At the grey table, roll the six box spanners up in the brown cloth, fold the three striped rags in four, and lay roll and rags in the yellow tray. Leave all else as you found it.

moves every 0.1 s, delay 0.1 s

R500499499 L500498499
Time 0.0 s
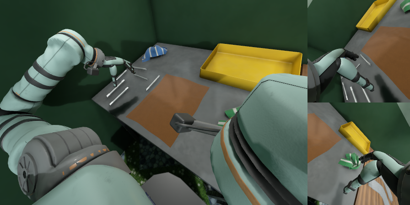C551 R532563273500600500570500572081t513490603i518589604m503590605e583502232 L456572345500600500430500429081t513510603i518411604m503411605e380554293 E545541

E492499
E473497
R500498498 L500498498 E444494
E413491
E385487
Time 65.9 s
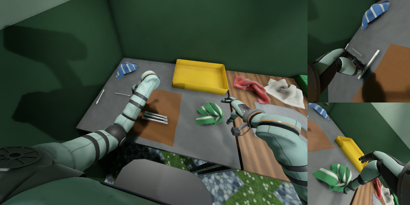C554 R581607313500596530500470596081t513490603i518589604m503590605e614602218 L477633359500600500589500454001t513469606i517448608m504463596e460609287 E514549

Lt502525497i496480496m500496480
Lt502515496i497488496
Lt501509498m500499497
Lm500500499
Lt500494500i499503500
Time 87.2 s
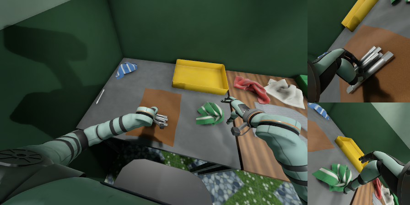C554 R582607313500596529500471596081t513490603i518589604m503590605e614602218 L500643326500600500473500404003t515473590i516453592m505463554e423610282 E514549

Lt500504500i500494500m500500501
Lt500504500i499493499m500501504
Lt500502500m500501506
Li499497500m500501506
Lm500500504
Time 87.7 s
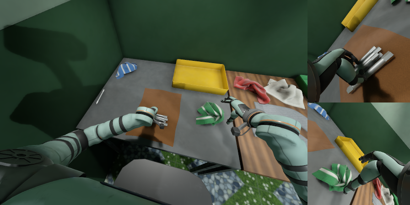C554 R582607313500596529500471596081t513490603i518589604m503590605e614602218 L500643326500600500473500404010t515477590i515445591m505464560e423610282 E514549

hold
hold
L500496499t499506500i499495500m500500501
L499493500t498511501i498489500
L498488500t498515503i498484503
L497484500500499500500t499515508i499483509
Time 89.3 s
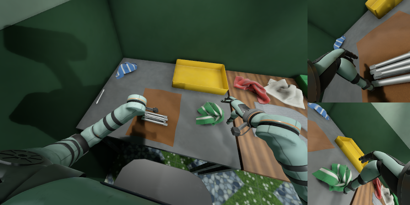C554 R582607313500596529500471596081t513490603i518589604m503590605e614602218 L483632335501600499514499401060t513510603i513411604m505464562e424612278 E514549

L477495512501483500500
L477495512500483500500e507502500
L476495512500483501500
L476495512501484501500
L475496513501484501500
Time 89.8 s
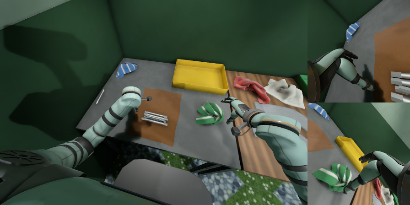C554 R582607313500596529500471596081t513490603i518589604m503590605e614602218 L470630342501600500545499411060t513510603i513411604m505464562e428614276 E514549

L475497513500483500500
L473498513500483500500
L471499514501483501500e501497507
L468500515501483501500e497495509
L466502516500484501500e497494509
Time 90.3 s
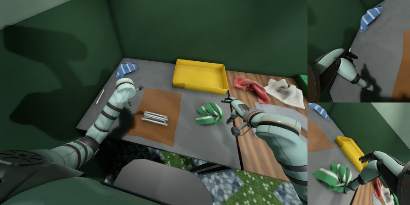C554 R582607313500596529500471596081t513490603i518589604m503590605e614602218 L455629350500600500571500430060t513510603i513411604m505464562e432614277 E514549

L466502516500484501500e497494510
L466502515501483501500e497493512
L466502516501483501500e496492513
L466502516501483501500e496490515
L467502515501484501500
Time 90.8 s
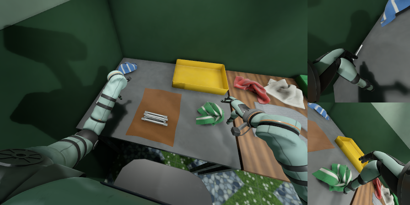C554 R582607313500596529500471596081t513490603i518589604m503590605e614602218 L436631359499600500590500456060t513510603i513411604m505464562e430611284 E514549

L468502515501485501500
L470504513501487501500
L473506511501489500500
L478507507501493500500
L485507504
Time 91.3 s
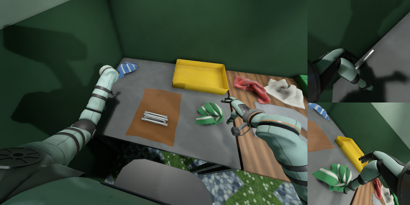C554 R582607313500596529500471596081t513490603i518589604m503590605e614602218 L419634368499600500598501483060t513510603i513411604m505464562e428605291 E514549

L490506502500499500500e490494503
L494504501
hold
hold
hold
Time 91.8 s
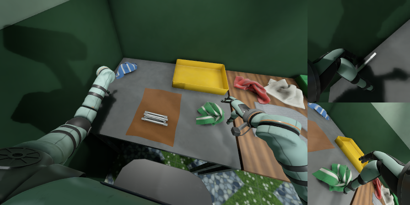C554 R582607313500596529500471596081t513490603i518589604m503590605e614602218 L414638369499600500599501486060t513510603i513411604m505464562e424602292 E514549

hold
hold
hold
L501499498
hold
L500498499
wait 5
L500500499
L501503499
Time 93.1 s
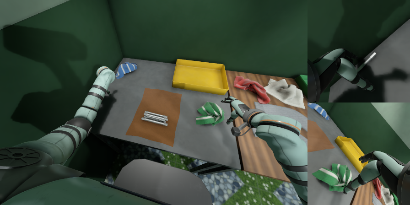C554 R582607313500596529500471596081t513490603i518589604m503590605e614602218 L414638369499600500599501485060t513510603i513411604m505464562e424603292 E514549

L501506499
L501508499
L501509499
L502508499
L503506499
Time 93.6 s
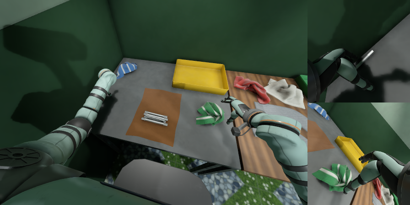C554 R582607313500596529500471596081t513490603i518589604m503590605e614602218 L415642369498600500599502485060t513510603i513411604m505464562e424603292 E514549

L505504498
L507501498
L509499498
L511498498
L511498497
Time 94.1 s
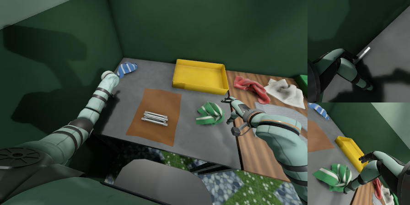C554 R582607313500596529500471596081t513490603i518589604m503590605e614602218 L418645369499600500599501485060t513510603i513411604m505464562e426604292 E514549

L511499497
L510499497
L511498497
L511498498
L510499498
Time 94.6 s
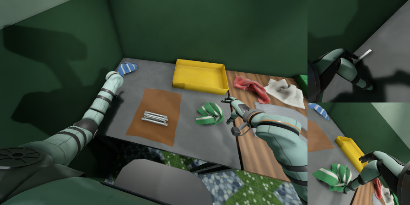C554 R582607313500596529500471596081t513490603i518589604m503590605e614602218 L424645368499600500599501485060t513510603i513411604m505464562e430605291 E514549

L510499497
L508498498
L505499498
L503499498
hold
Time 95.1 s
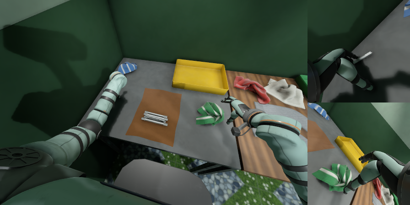C554 R582607313500596529500471596081t513490603i518589604m503590605e614602218 L429645367499600500599501486060t513510603i513411604m505464562e433606291 E514549

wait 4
L499499500
hold
L499498499
hold
hold
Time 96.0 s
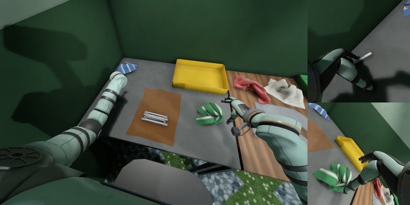C554 R582607313500596529500471596081t513490603i518589604m503590605e614602218 L429645367499600500599501485060t513510603i513411604m505464562e434606291 E514549

L499497499t500493501i500502501
L498495499t500489498i500508501
L495493500t500486493i500511497e495497502
L493491500t499486487i499512492e493496502
L492491500t500489489i500512487
L490493500t501489493i500510490
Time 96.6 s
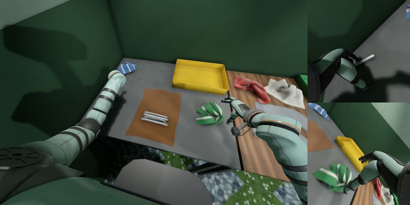C554 R582607313500596529500471596081t513490603i518589604m503590605e614602218 L427642367499600500599501485038t513495598i513424602m505464562e432606291 E514549

L490494500t502490497i501510494
L490495500500500499500i501509498
L490495500t500495499i500506499
L491495500t500497500i501505500
L494496500i501504500
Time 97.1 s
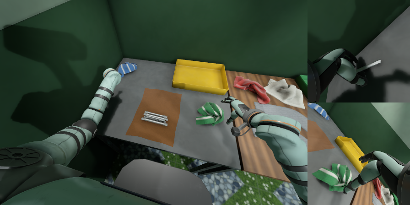C554 R582607313500596529500471596081t513490603i518589604m503590605e614602218 L422640368500600500599500485018t514482590i514439591m505464562e429605291 E514549

L496497500i500503500
L498498499t500498500
Lt500500499i500502499m500500499
Lt500500499i500500501m500499500
Lt500500499i500502500
L500499499500501499500t500499500i500499500m500500501
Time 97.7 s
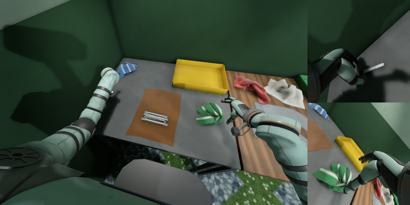C554 R582607313500596529500471596081t513490603i518589604m503590605e614602218 L420639368500600500599501485013t514479590i514443591m505464562e428604291 E514549

L500499499500502499500
L499500499500504500500i500499500
L499501498500508500500
L498502497500512500500
L498504497500514500500
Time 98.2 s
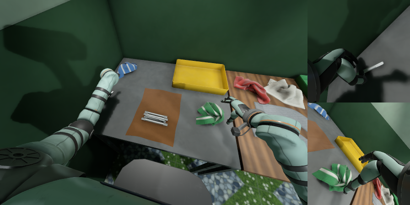C554 R582607313500596529500471596081t513490603i518589604m503590605e614602218 L420640368500600500598500478012t514478590i514443591m505463563e425605290 E514549

L498505497500515500500
L498506497501513500500
L498506497501510499500e483497494
L499507498500506499500
L499508499500503500500
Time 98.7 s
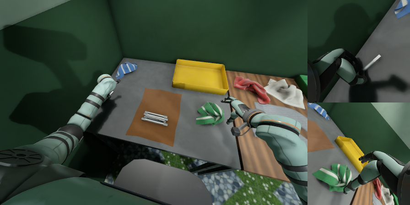C554 R582607313500596529500471596081t513490603i518589604m503590605e614602218 L419644367500600500589500455012t514478590i514443591m505463563e416604285 E514549

L500507500
L500506499
L500504499
L500502499
L500500499
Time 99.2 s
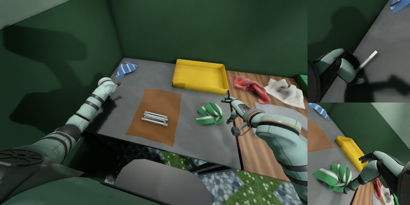C554 R582607313500596529500471596081t513490603i518589604m503590605e614602218 L419648367500600500588500452012t514478590i514443591m505463563e415604284 E514549

hold
hold
Lt501496500i501505500
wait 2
Lt500498500i500505500
Lt500498500
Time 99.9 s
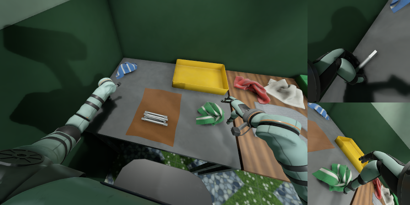C554 R582607313500596529500471596081t513490603i518589604m503590605e614602218 L419648367500600500588500452007t515475590i515447591m505463563e415604284 E514549

Li500504500
Lt500501500i500500501
Lt500500499i500502499m500500499
Lt500498498i500503498m500500497
Lt500497499
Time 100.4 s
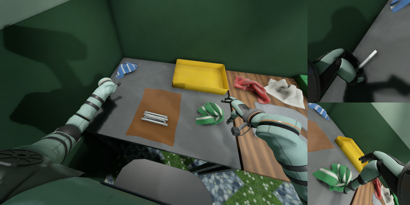C554 R582607313500596529500471596081t513490603i518589604m503590605e614602218 L419648367500600500588500452005t515474590i515450592m505464563e415604284 E514549

Lt500496499i500503499m500500497
Lm500500497
hold
Li501504499m500500497
hold
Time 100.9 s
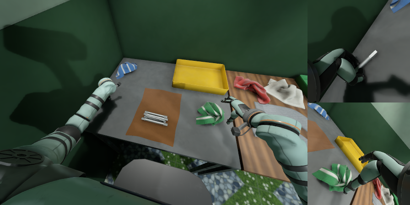C554 R582607313500596529500471596081t513490603i518589604m503590605e614602218 L419648367500600500588500452003t514473590i515451591m505463558e415604284 E514549

Lm500500497
L500497499
L500495499
L500493499
L500491499t501496499m500499500
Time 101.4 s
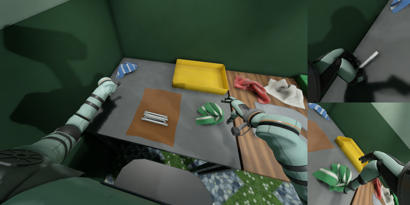C554 R582607313500596529500471596081t513490603i518589604m503590605e614602218 L419647367500600500588500452003t514473590i516452591m505463554e415604284 E514549

L500490499
L500489499
L501488499
L504487498500501500500
L507486497
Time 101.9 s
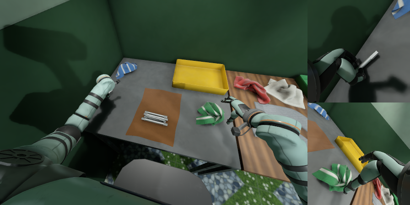C554 R582607313500596529500471596081t513490603i518589604m503590605e614602218 L420641366500600500588500452003t515473590i516452592m505463554e415604284 E514549

L511486495500503500500
L517487492500506500500e501502497
L522489489500509500500
L525492488500512500500
L527494487500514500500
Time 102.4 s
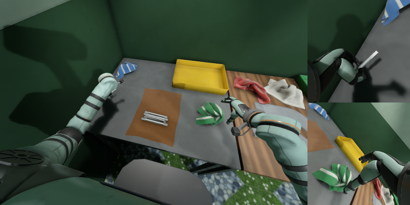C554 R582607313500596529500471596081t513490603i518589604m503590605e614602218 L430636362500600501580500440003t515473590i516452592m505463554e416607282 E514549

L528494486499514500500
L528494486499514500500e500503495
L528494487500513500500e499501497
L528494487500513499500
L528494486500514499500
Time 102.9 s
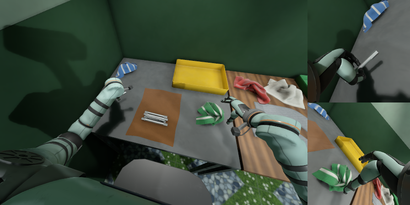C554 R582607313500596529500471596081t513490603i518589604m503590605e614602218 L446633355500600500561500421003t515473590i516452592m505463554e416609278 E514549

L528494486500514500500
L528495487500514500500
L528496487500514499500
L527497486499514499500e500499502
L527498487499514500500
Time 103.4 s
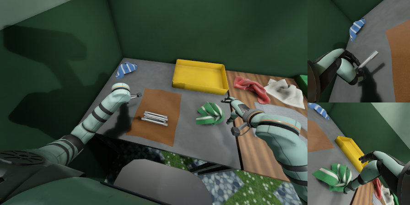C554 R582607313500596529500471596081t513490603i518589604m503590605e614602218 L460632348500600500540500408003t515473590i516452592m505463554e418610277 E514549

L527500487500514500500
L527501487500514499500
L527501487500514499500
L527501487500514500500e503499505
L527501487500514500500e503498506
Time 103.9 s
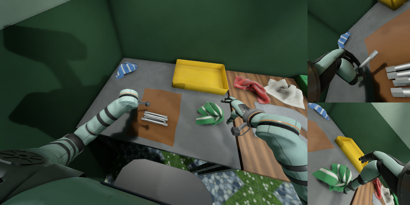C554 R582607313500596529500471596081t513490603i518589604m503590605e614602218 L475633341500600500514500401003t515473590i516452592m505463554e419610278 E514549

L527501487500513499500e504498506
L527501486499513499500
L527501487499514500500
L527501487500514499500
L525504488500513499500
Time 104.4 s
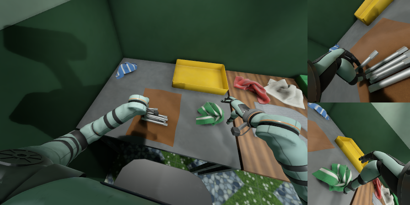C554 R582607313500596529500471596081t513490603i518589604m503590605e614602218 L493634334500600500485500401003t515473590i516452592m505463554e423610282 E514549

L523507489500511500500
L518510491500508500500
L512512494500504499500
L506511497500502499500
L502509498
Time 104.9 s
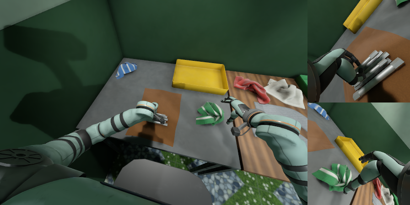C554 R582607313500596529500471596081t513490603i518589604m503590605e614602218 L501640330500600500473500404003t515473590i516452592m505463554e426610282 E514549

L499506499
L499503499e498498503
L499501500t501496499i500504498
hold
hold
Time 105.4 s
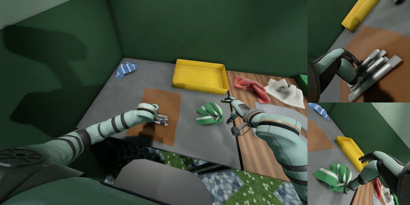C554 R582607313500596529500471596081t513490603i518589604m503590605e614602218 L502643330500600500472500404003t515472590i515452591m505463554e425610283 E514549

hold
Lt501497499i501503499
Lt500499500i500501500
L500499499t500501500i500499500
Lt500502500i500498500
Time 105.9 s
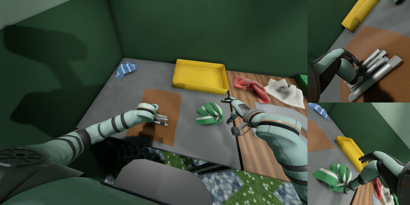C554 R582607313500596529500471596081t513490603i518589604m503590605e614602218 L502643330500600500472500404003t515473591i515452592m505463554e425610283 E514549

Lt500503500i500497500
Lt499504500i499495500m500500501
Lt499504500i499494500m500501503
Lt499502500m500500505
Lm500500505
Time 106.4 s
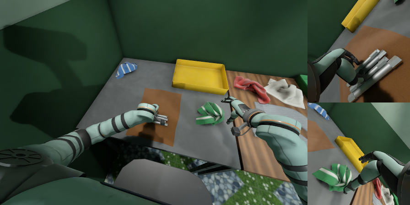C554 R582607313500596529500471596081t513490603i518589604m503590605e614602218 L502643330500600500472500404010t515477591i515446592m505463556e425610283 E514549

Lm500500504
Lm500500503
hold
Lm500500501
hold
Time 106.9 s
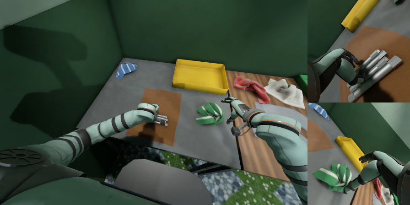C554 R582607313500596529500471596081t513490603i518589604m503590605e614602218 L502643330500600500472500404011t514477591i514444592m505463562e425610283 E514549

hold
hold
L499498499
L499496499
L499493499
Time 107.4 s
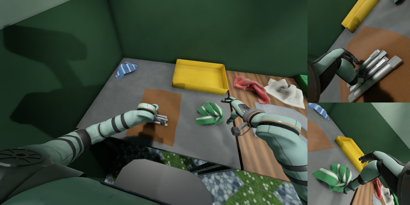C554 R582607313500596529500471596081t513490603i518589604m503590605e614602218 L502643330500600500472500404011t514477591i514444592m505463562e425610283 E514549

L499488499
L497483499
L492481496
L486481493
L481483490
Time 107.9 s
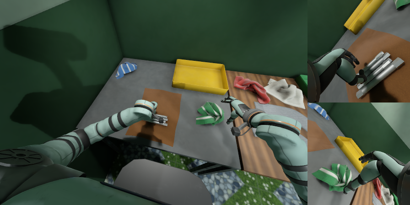C554 R582607313500596529500471596081t513490603i518589604m503590605e614602218 L499635329500600500472500404011t514477591i514444592m505463562e424610283 E514549

L478486489
L482489490
L488493493500501500500
L494496497
L498498499
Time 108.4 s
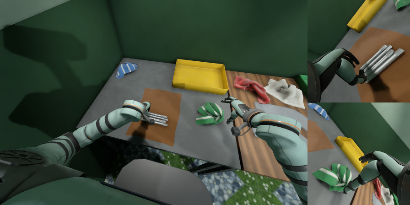C554 R579608315500596529500471596081t513490603i518589604m503590605e612603220 L488631326501600500472500404011t514477591i514444592m505463562e414610280 E514549

hold
hold
hold
Le506506493
Le516516481
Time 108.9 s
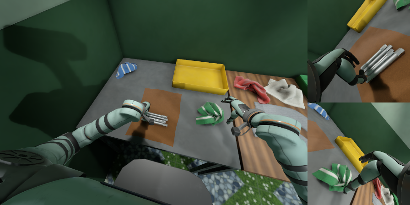C554 R582607313500596529500471596081t513490603i518589604m503590605e614602218 L490630324500600500471500404011t514477591i514444592m505463562e416609279 E514549

Le524521472
Le528521470
Le528517472
Le519510483
hold
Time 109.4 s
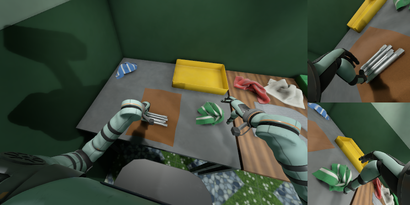C554 R582607313500596529500471596081t513490603i518589604m503590605e614602218 L490630324501600500471500404011t514477591i514444592m505463562e428619265 E514549

hold
hold
hold
Lt500503504i499495506m499500506
Lt500513512i500484513m499495522
Lt501524513i501473512m498474538
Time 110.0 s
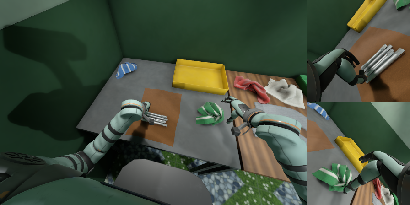C554 R582607313500596529500471596081t513490603i518589604m503590605e614602218 L490630324500600500471500404012t514478592i514443593m505463563e430619263 E514549

Lt501528508i503474505m500454535
Lt499521502m501455522
Lt498511499i502494499m499469506
Lt498505499m499485500
hold
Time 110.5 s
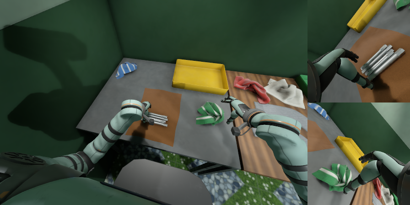C554 R582607313500596529500471596081t513490603i518589604m503590605e614602218 L490630324500600500471500404081t514509604i517412604m505417606e430619263 E514549

hold
hold
R494500501t500502501i500498501m500498500 L498499498t500498501i500505501m500503500
R488503504499501500500t500507501i500493501m500492500 L496499496t500492501i500511501m500508500
R479506508497501500500t500511501i500489501m500488500 L493499494t500488501i500515501m500513500
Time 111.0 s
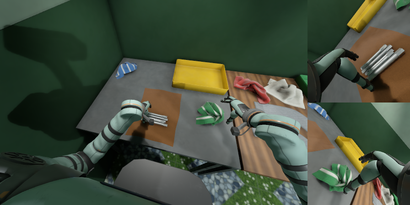C554 R581608313500596529500471596081t513490603i518589604m503589605e613602219 L490630324500600500471500404081t513511603i518412604m504411605e430619263 E514549

R472508511496501500500t500513500i500488500m500488500 L491499492t500488501i500512500m500512500
R466510511496502500500t500512500i500489500m500488500 L489499491500501500500i500512500m500512500
R463512509495502500500t500512500i500489500m500488500 L489498490t500494499i500505500m500512500
R462512502495502500500t500505500i500497500m500498500 L488499489t500496498i500505500m500505500
R462511494495502500500t501516498i500490499m500495499 L488499489500501500500t500493499i500503500m500505500
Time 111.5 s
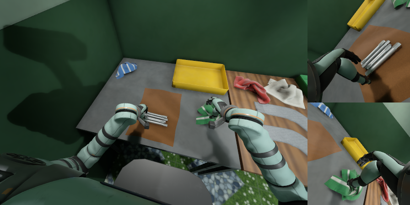C554 R563614319501598521504479598049t513509605i518570606m504570605e599610233 L485630319500600500470500404052t513495605i517431605m504431605e424619257 E514549

R464511486494502500500t500503500i500497500m500496500 L489499489t500499500m500501500
R464510481494502501500t500509499i500494499 L489499489t500495500i500506500m500504500
R464510479494502501500t499497500i500501500 L489499490500501500500i500501500m500501500
R464511479494502501500t499497500 L489500490i500502500m500501500
R464511479494502501500e471509496 L490502490500501500500t500492499i500503499m500502499
